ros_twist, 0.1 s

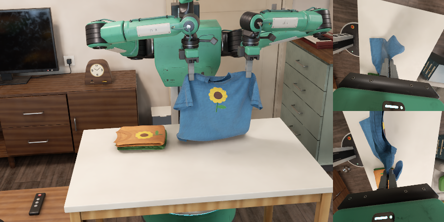R 506 -1 1090, -1 1 -100, 100 8 0, 4. L 484 228 1087, 0 -2 -100, 100 9 0, 3. Base. Camera 2009 -78 1586, -92 -2 -39, 0 100 -3

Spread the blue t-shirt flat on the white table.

right_twist: {linear: {x: 0.076, y: 0.008, z: -0.075}, angular: {x: -0.03, y: -0.01, z: 0.00}}
right_gripper: {position: 0.006}
left_twist: {linear: {x: 0.077, y: 0.007, z: -0.078}, angular: {x: 0.07, y: 0.01, z: 0.00}}
left_gripper: {position: 0.004}
cmd_vel: {linear: {x: 0.000, y: 0.000}, angular: {z: 0.00}}
